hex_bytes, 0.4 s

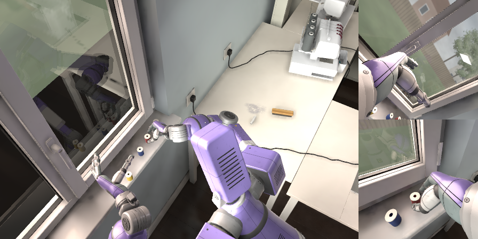R -203 1316 860, -61 78 -13, -20 0 98, 13, tips 15 26 124, 15 63 126, 7 45 63, -10 43 56. L -256 934 534, 8 -2 100, 100 -4 -8, 96, tips 15 12 123, 21 -106 124, 4 -106 125, -13 -107 122. Camera 1557, -4 81 59, 100 4 0

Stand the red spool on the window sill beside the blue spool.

7C87F9837800800800FFF800800800800800800800800800800800800800801801800800800000800800800800800800800800800800800800
